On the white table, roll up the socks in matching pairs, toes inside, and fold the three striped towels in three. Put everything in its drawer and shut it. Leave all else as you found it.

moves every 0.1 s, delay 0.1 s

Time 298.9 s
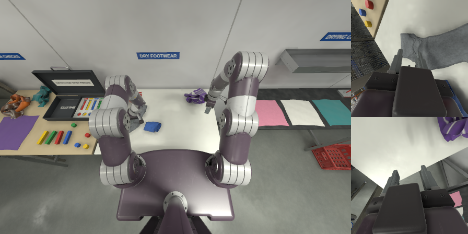C560 R553672367500600500535500594060e548558327 L405692350448583479568555550037e439582333 E500560

L494498496509500488500
L495498496509500488504
L495498497509500488500
L496499497509499487503
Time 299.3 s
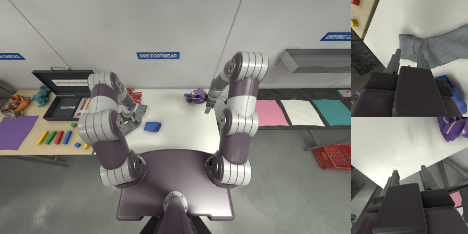C560 R553672367500600500535500594060e548558327 L403692349464593491575535555046e431575328 E500560

L496501496509499486500
L496502496510500487504
L496502496510500487500
L497503496509500487503
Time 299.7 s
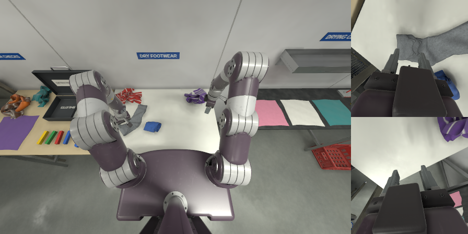C560 R553672368500600500535500594060e548558327 L401693348482598504580512559053e422571324 E500560

L497503497509500488500
L497503498508500490500
L497504497508500490504
L499506496509500489500
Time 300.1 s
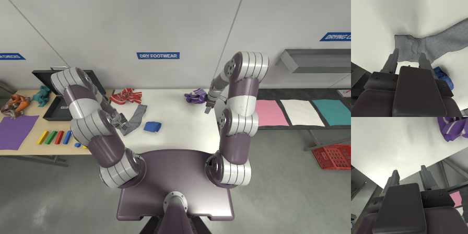C560 R553672367500600500535500594060e548558327 L400694347498599516580492559060e410570325 E500560

L500505496508500489500
hold
L500499499502500498500
hold
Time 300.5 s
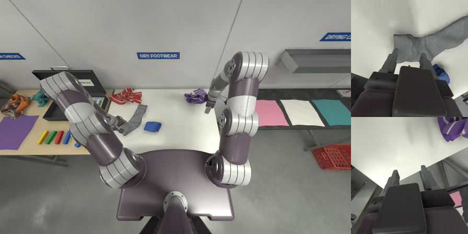C560 R553672368500600500535500594060e549558328 L400696346508597523579480558060e404572322 E500560

L501499500500500500500
L500499499
hold
hold
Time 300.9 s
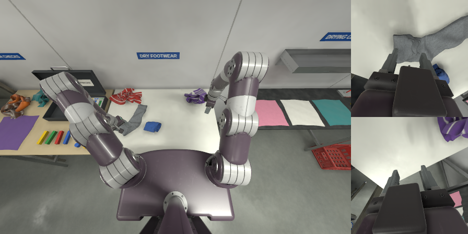C560 R553672368500600500535500594060e548558327 L399696346508597523579480558060e403572322 E500560

L491506494498500503493
L483513490496500506491
L487516492
L495515497500500501500
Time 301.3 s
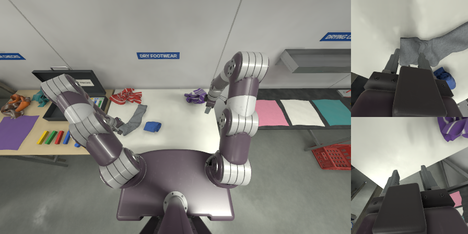C560 R553672368500600500535500594060e549558327 L395701344504598519580485559051e401576323 E500560

L500514499501500499500
L501512499501500499500
L502507499501500499500
hold
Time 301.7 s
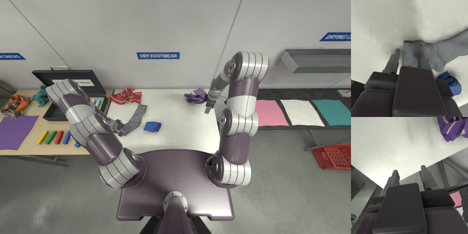C560 R553672368500600500535500594060e548558328 L394705344505598521579484558051e399581323 E500560

hold
hold
L502503501502500498490
L504503502503500496480
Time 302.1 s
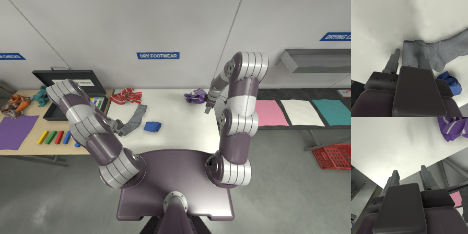C560 R553672368500600500535500594060e548558328 L394705344505598521579484558051e399581323 E500560

L505503502504500495500
L505502503504500495490
L505502503504500494490
L504501503505500494490
